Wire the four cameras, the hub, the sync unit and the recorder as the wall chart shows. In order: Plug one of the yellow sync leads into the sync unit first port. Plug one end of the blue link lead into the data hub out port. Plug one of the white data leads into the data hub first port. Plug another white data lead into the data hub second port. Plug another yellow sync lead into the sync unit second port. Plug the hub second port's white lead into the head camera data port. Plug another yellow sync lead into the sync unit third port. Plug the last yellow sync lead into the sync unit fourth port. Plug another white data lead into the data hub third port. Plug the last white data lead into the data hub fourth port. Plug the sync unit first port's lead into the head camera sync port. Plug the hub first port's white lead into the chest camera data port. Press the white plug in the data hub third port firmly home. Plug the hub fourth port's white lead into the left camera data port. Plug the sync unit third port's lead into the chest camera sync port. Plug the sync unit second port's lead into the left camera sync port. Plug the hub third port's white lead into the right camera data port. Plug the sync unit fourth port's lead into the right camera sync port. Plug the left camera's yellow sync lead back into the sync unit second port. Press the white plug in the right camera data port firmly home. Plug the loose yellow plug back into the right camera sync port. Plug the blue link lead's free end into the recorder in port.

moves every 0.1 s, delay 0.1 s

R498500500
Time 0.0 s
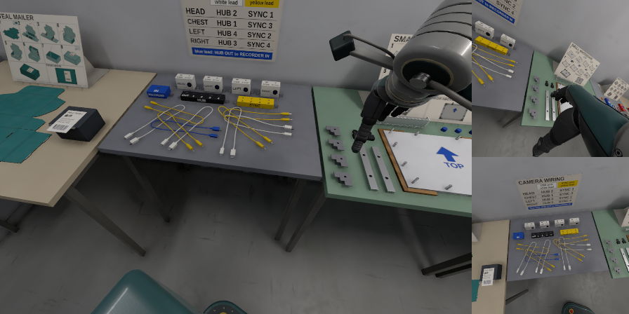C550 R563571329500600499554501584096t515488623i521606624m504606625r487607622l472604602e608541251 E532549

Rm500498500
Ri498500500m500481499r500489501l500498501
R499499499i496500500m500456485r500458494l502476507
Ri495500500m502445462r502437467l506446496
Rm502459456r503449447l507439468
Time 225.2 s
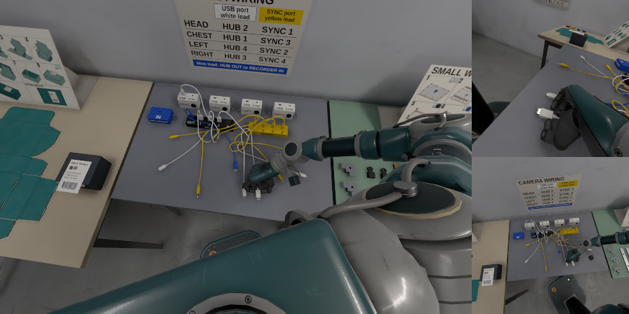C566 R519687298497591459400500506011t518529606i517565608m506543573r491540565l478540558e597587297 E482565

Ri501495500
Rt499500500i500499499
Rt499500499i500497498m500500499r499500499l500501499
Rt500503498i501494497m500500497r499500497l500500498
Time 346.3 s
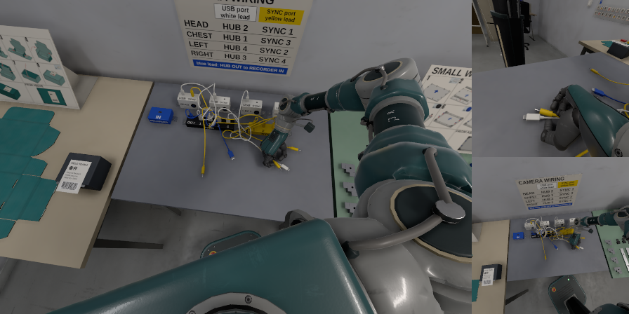C566 R538685326524590463416500445009t517529606i518564608m506543574r490540565l478539559e573579320 E482565

R492499492t501505498i501495498m500500498r500501498l500500498
R492499492t500499500i500499500m500500501r499500500l500499500
R493499494t500499501i500501501r500500501
R495499496l500500501
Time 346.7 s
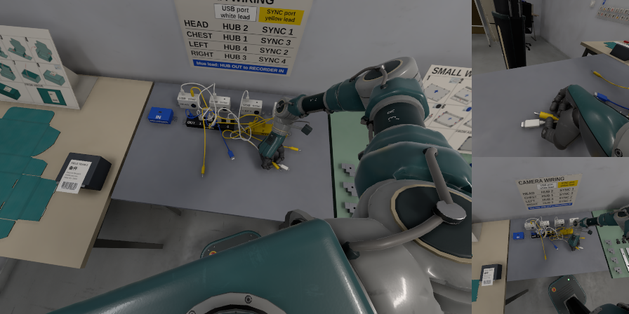C566 R536685323525590463417500444006t518531605i518561607m506543573r490540565l479539559e573578321 E482565

R498500498t500500501
R501500499
hold
hold
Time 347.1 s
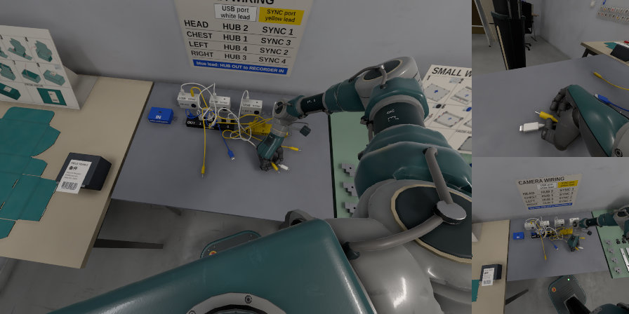C566 R535685323525590463417500444008t518531607i518563608m506543575r490541566l478539559e573578321 E482565

hold
R499499499500499500500
hold
hold
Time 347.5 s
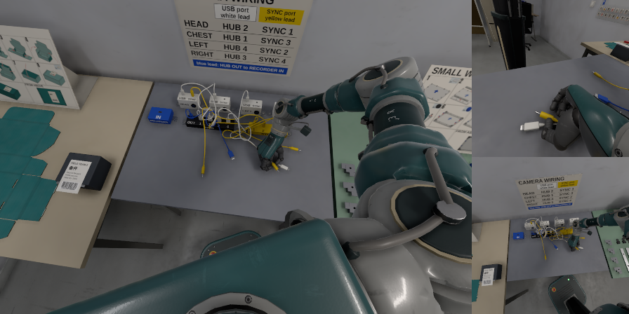C566 R535685323525590463417500444007t518531607i518563608m506543575r490541566l478539559e573578321 E482565

hold
hold
hold
R498500498501501499500
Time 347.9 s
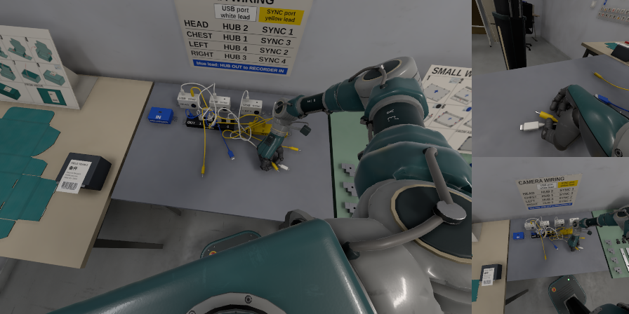C566 R535685323525590463417500444007t518531607i518563608m506543575r490541566l478539559e573578321 E482565

R496500498502503498500
R495501498503503495500
R496503499504503493500
R496503499504502494500
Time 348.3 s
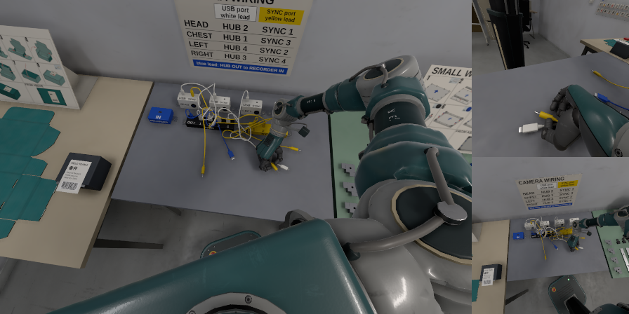C566 R534685323527590465416504446008t518531607i518563608m506543575r490541566l478539559e573578321 E482565

R498503499503501497500e501502499
hold
R500501499501500499500
hold
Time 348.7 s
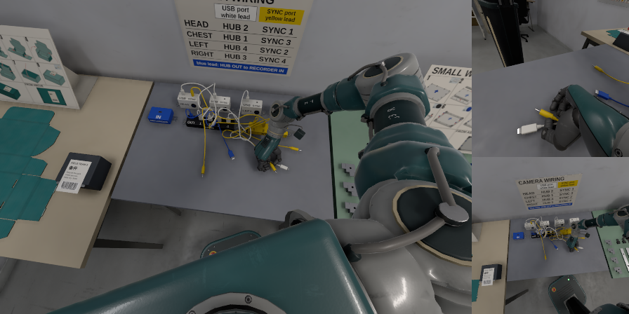C566 R534686323531589468415511448007t518531607i518563608m506543575r490541566l478539559e573577322 E482565

Rt500505500i500496501
hold
Ri500495501
R501501499i500495500
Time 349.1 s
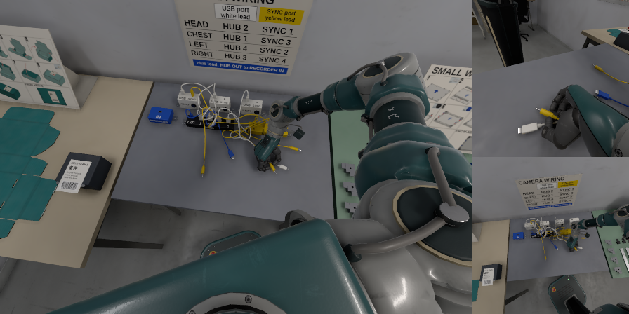C566 R533686323531589468415511448002t518534607i518560608m506543575r490541566l478539559e573577322 E482565

Rt500498499i500499499
Rt500502498i501496498m500500498r500500498l501500499
Rt500506496i501493496m501500497r500500497l501500497
hold
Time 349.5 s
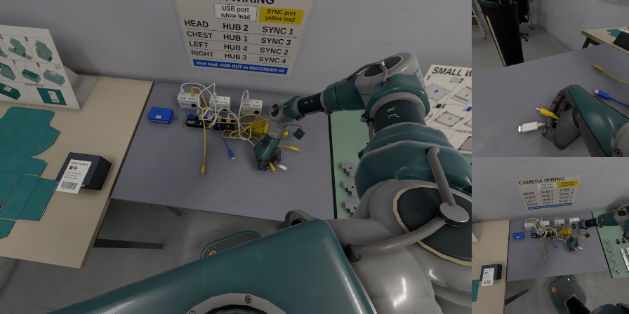C566 R534687324532589468415511448001t518534606i519557607m506543573r490541565l479539559e573577321 E482565

Rt500503499i500497499m500500497r500500497l501500497
Rt500504499i501496499m500500497r500500497l500500498
Rt500505498i501495498m500500497l500500498
Rt500506497i501494497m500500497r500500497l500500498
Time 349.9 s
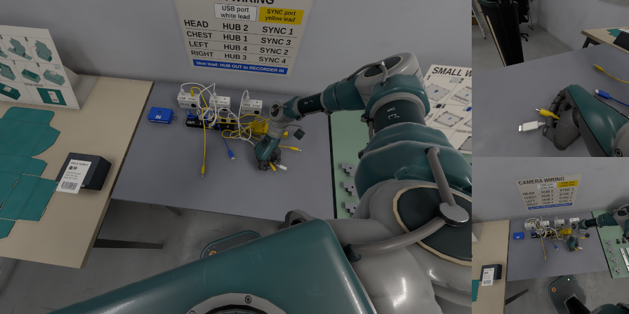C566 R534687323532589468415511448000t518535606i519557607m506543570r490540562l479539555e573577321 E482565

Rt500507497i501493497m500500497l500501498
R500499499t501512494i502489494m500500497r500500497l500501498
R499497499t502516491i503485491m500500497r500501498l500501498
R499493500t502515493i503486492r500501498
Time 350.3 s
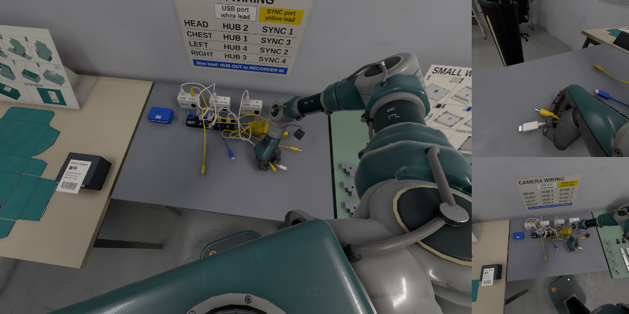C566 R534686323532589468415511448000t518535606i519556608m507543566r490540558l479540553e573577321 E482565

R498487501t501510495i502490494m500501498l500501498
R498484501t501507497i502492496r499501498
R498483501l500501499
R498485501m500501499r499501499
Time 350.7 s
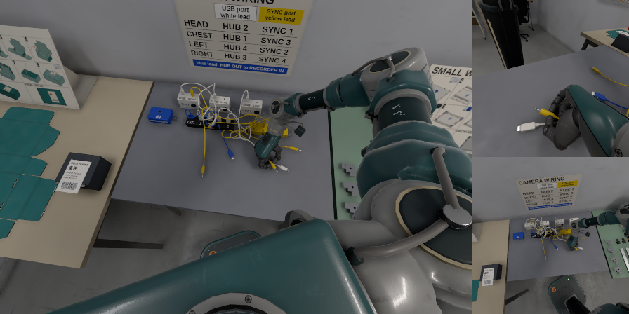C566 R533682324532589468415511448000t518536606i519556608m507544564r490541557l478541551e574574322 E482565

R498489501r500501499
R499494500
hold
hold
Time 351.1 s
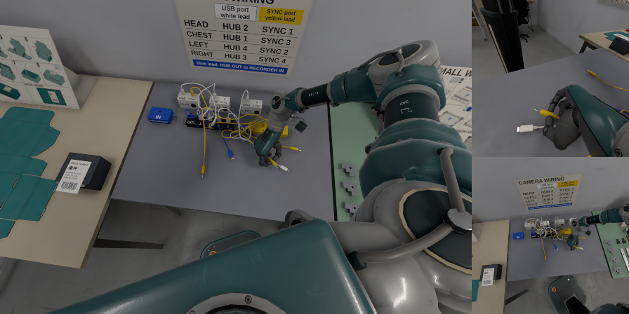C566 R533678325532589468415511448000t518535606i520556608m507545563r490543556l478542551e576571322 E482565

hold
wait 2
R497497499501500501500
R495493500502500502500
R491487503505501504500
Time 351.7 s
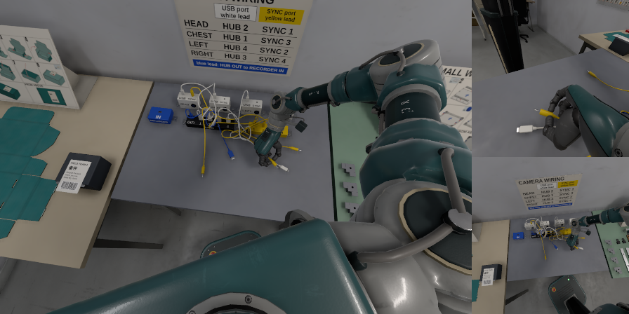C566 R532677325530590469415511448000t518535606i520556608m507545563r490543555l478542551e576570322 E482565

R487482505508503506500
R482477506511504508500
R479476507513504510500
R476479509514505511500
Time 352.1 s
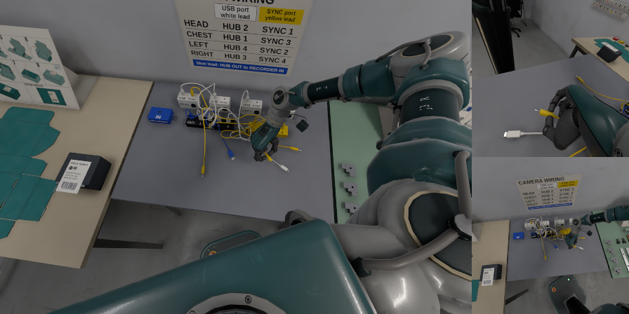C566 R525669328519596481412509453000t518535606i520556608m507545563r490543555l478542551e583564319 E482565

R475483509515505511500
R475488509515505510500
R476492510516506510500
R477495511516506510500
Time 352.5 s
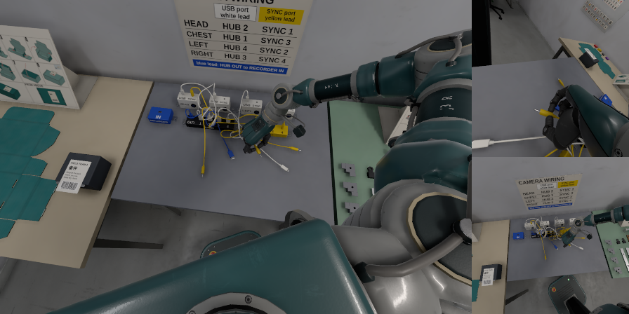C566 R514664334504600502408505462000t518535606i520556608m507545563r490543555l478542551e588561316 E482565

R478496511516506509500t502509495r500501500
R480495513517506509500t502508496
R482493514517506508500t501510495i500491494
R486492512514506507500t501509496i500491495
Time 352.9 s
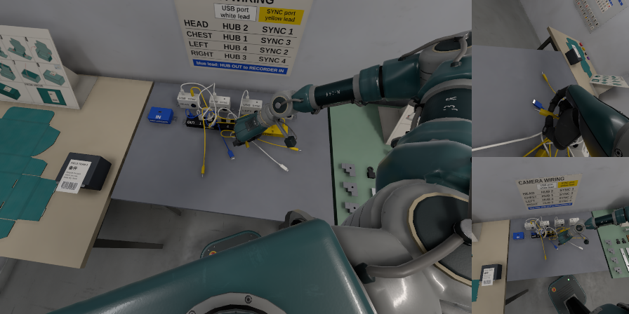C566 R507662340494597522405501469000t518535606i520556608m507545563r490543556l478542551e588561316 E482565

R487492509512505506500t501508496i500492496
R486493506510503506500
R485491508512504506500t501509495i502492495e475476518
R485490512515506505500t501510494i502490494e480486513
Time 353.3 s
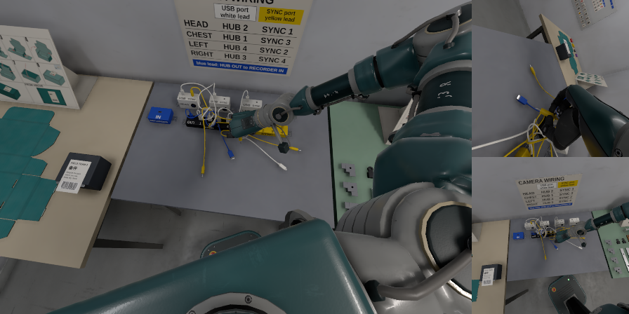C566 R501659345487592538403497475000t518536606i518556608m507545563r490543556l478542551e583554320 E482565

R485490516518508505500t501509496i502492495e487496508
R485490516518508505500t501510495i502490494e494509503
R484489517518508506500t501508496i502493496e498514501
R484489520518508505500e501523498
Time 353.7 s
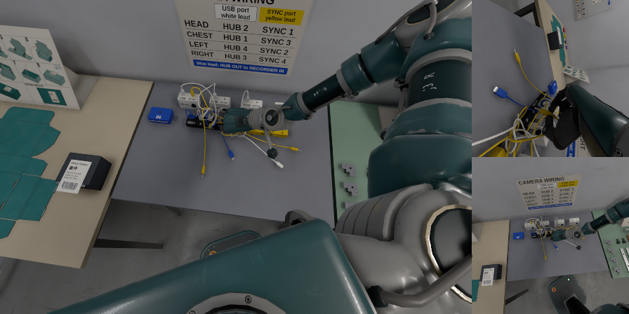C566 R495654354487577563401494486000t519536606i519556608m507545563r490543556l478542551e576553325 E482565

R485490524518508505500i501492495e501527497
R487490529518508505500e501528496
R488492534518507504500t501509495i501491494e500531495
R489493538517507503500t501511494i501489493e497532495
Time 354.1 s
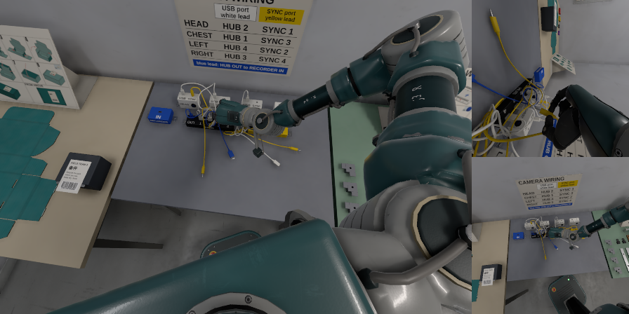C566 R489650367490558581401490495000t519536606i520556608m507545563r490543556l478542551e576564324 E482565

R492496541515507503500t501513493i501488492e491527498
R494499543512506502500t501515492i502486491
R496505541508504501500t501516491i503484490
R498510537504502501500t501517490i501483489
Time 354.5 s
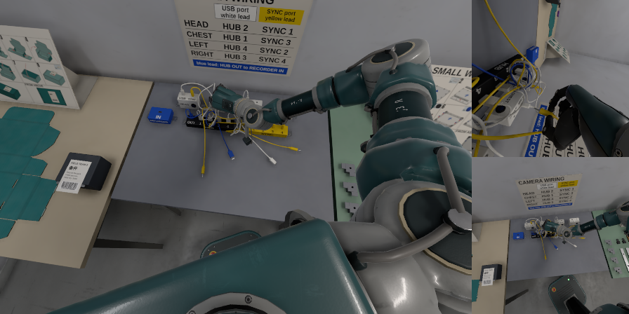C566 R487650385496543590401488501000t518536606i519556608m507545563r490543556l478542551e571573324 E482565

R500514529
R501516520501500500500t502517490e485511502
R500515512t501515491i503485490
R499513506t501511495i502489494
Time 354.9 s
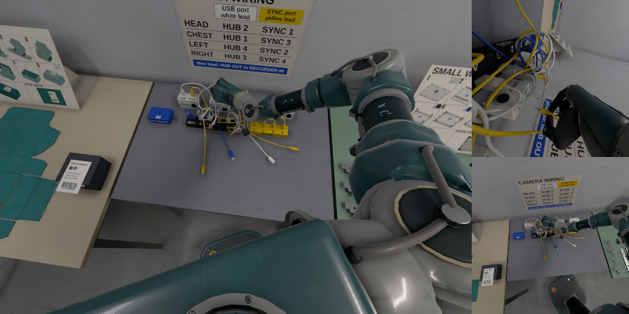C566 R488656395496542591401488502000t518536606i519556609m507545563r490543556l478542551e565578324 E482565

R499509503t501508496i502491495
R500506501
R500503500
hold
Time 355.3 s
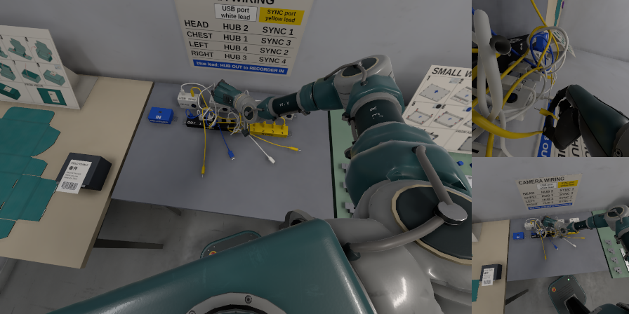C566 R488659396496542591401488502000t518536606i520556609m507545563r490543556l478542551e563580324 E482565

hold
R499499498
hold
hold
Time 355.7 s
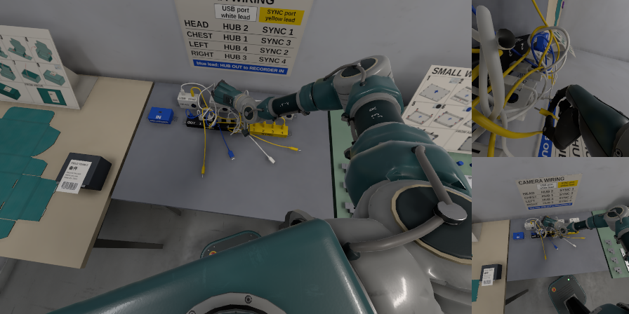C566 R488659396496542591401488502000t518536606i520556609m507545563r490543556l478542551e563580324 E482565

hold
hold
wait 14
R500500499502500499500
R500501499505501499500
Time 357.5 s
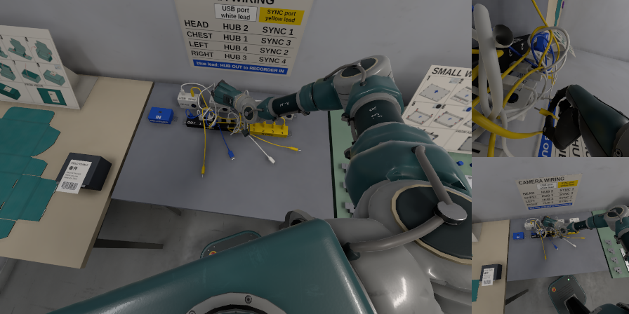C566 R488659396497541591401488502000t518536606i520556609m507545563r490543556l478542551e563580324 E482565

R500504498507501498500
R500506498508501497500
R500507499506501498500
R500507499
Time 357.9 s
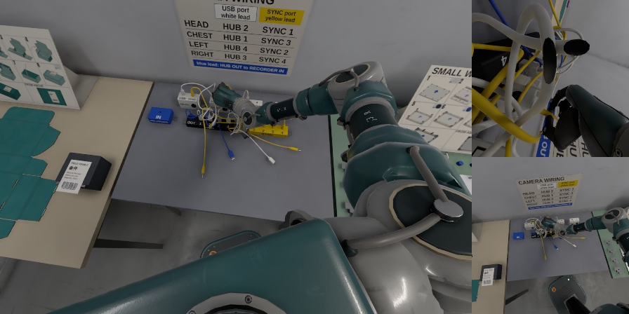C566 R488661396499532595400491502000t518536606i520556609m507545563r490543556l478542551e561584323 E482565

R500506498501500500500
R500505498
R500506497
R500507497t500510495i500490494
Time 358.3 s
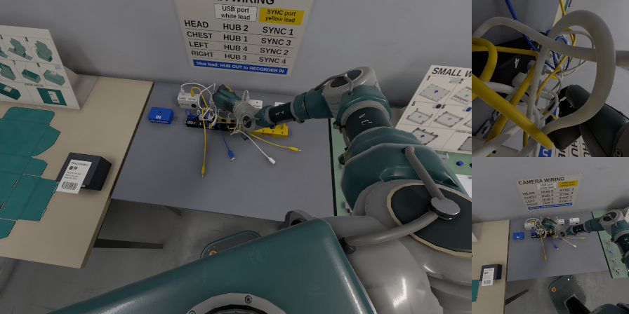C566 R488663396499531595400491502000t518536606i520556609m507545563r490543556l478542551e560586323 E482565

R500507497t501511494i500489493
R500506497t502513493i502487492
Rt503514492i503486491
Rt503516491i504484489
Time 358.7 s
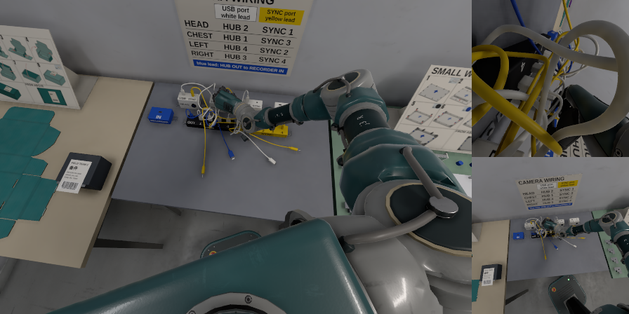C566 R488665396499531595400490502000t516536606i518556609m507545563r490543556l478542551e559587323 E482565

R500503498t503517490i504483488
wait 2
R500502498t503516491i503485490m500500501r500499501l500500501
R500501498t502508495i502493494m500499505r500498503
R500499498t502499500i500502498m500499509r500497505l501497505
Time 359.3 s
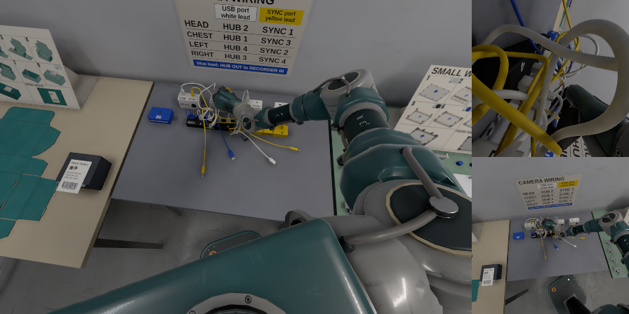C566 R488664396499531595400490502000t517536606i519557609m507545564r490542557l478542551e559587323 E482565

R500498498499500499500t501495501i499506499m500501507r500498509l501497508
R499495499496499498500m500500506
R499491501493499498500t501495501i499504500m500499504e504485506
R499489502492499497500e504482507
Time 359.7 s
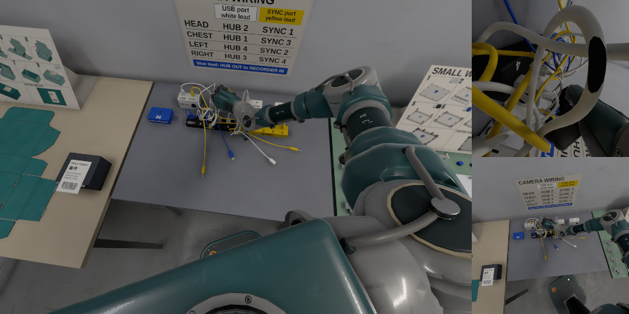C566 R488663396499536593400493502006t518532607i518562608m507544573r490540565l479539559e561584324 E482565

R498490501492500497500t500498500i500500501
R498493500494500498500i500499500
Rt499500500i500499500
Rt500501500
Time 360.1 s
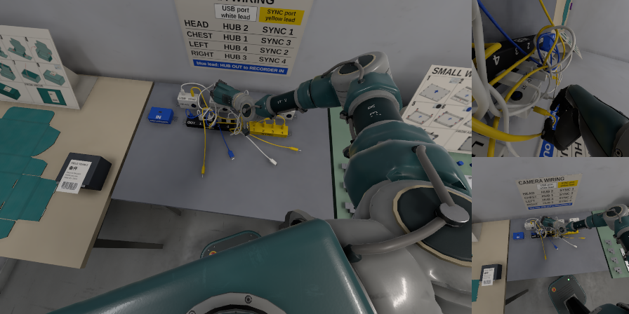C566 R488661397500544590400496502008t518530607i518562608m507543574r490540566l479539559e562579325 E482565

Rt500503500i500497500
Rt500505500i501495500
hold
Rt500503500i501495500
Rt500502500i500495500
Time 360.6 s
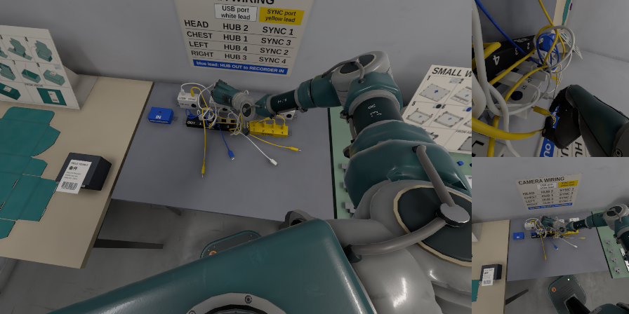C566 R488661397500544590400496502001t518535607i519558608m507543574r490540566l479539559e562579325 E482565

Rt500502500i500495500
Rt500502500i501495500
Rt500500499i500498499
Rt500504497i501495497m500500498r500500499l500501499
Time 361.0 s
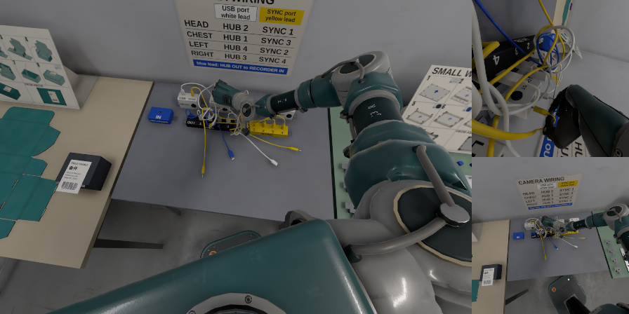C566 R488661397500544590400496502000t518536607i519553609m507543574r490540566l479539559e562579325 E482565

Rt501508495i502492495m500500497r500500497l501500497
Rt501509495i502491495m500500497
Rm500500497r500500497l501501497
R500501498t500509496m500500497r500500497l501500498
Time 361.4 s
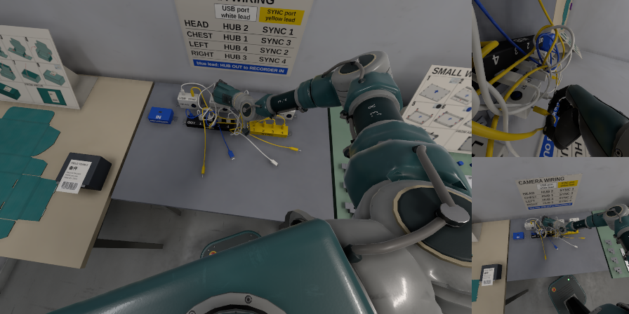C566 R488661397500544590400495502000t518537606i523552608m507543571r490540563l479539557e562579325 E482565

Rt500509496m500500497l500500498
Ri497492495m500500497r500500497l500500498
R500504497m500500497l500500498
R500506497
